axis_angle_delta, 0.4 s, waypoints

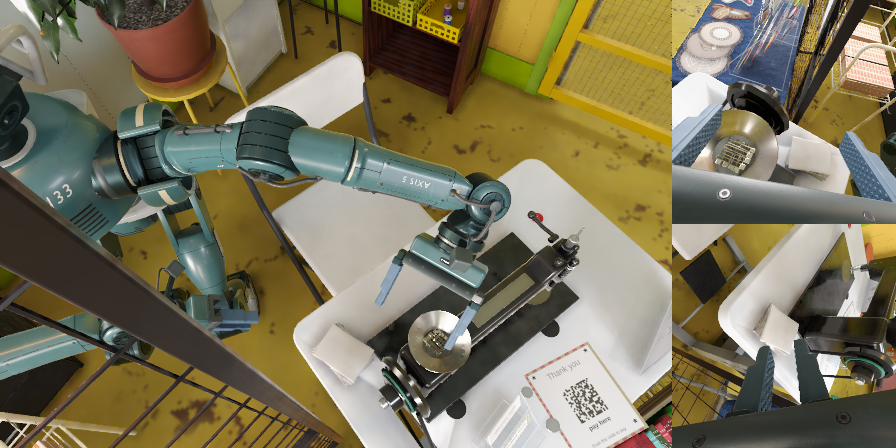R 345 293 935, 3 77 -64, 2 64 77, 20. L 441 563 1032, 55 -60 -59, -74 -67 0, 110. Camera 613 447 1768, -44 5 -90, 24 97 -7

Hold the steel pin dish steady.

right position: 0.0 0.0 0.0
left position: 2.7 3.9 0.0
